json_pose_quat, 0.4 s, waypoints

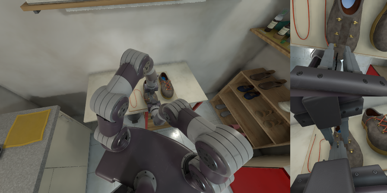R 431 131 1049, 82 48 -30, 51 -86 -1, 2. L 462 148 1048, 11 5 -99, 51 -86 1, 26. Base. Camera 8 25 1744, 50 18 -84, 34 -94 0
{"right": {"position": [0.431, 0.131, 1.049], "rotation": [0.159, -0.779, -0.209, -0.570], "gripper": 0.002}, "left": {"position": [0.462, 0.148, 1.048], "rotation": [0.011, -0.962, -0.265, -0.059], "gripper": 0.026}, "base": [0.000, 0.000, 0.000]}

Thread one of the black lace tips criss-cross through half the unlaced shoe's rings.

{"right": {"position": [0.430, 0.132, 1.045], "rotation": [0.159, -0.778, -0.209, -0.570], "gripper": 0.000}, "left": {"position": [0.463, 0.151, 1.045], "rotation": [0.012, -0.962, -0.265, -0.057]}}
